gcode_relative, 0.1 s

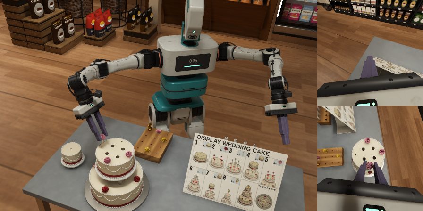R 525 -560 1116, 32 27 -91, 64 -77 -1, 27. L 761 204 1132, 70 -6 -71, -6 -100 3, 0. Base. Camera 1504 -615 1979, -77 24 -59, 27 96 4

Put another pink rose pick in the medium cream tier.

T1 G91 G1 X0.1 Y0.1 Z-1.4 A0.0 B0.0 C0.0 S21.7
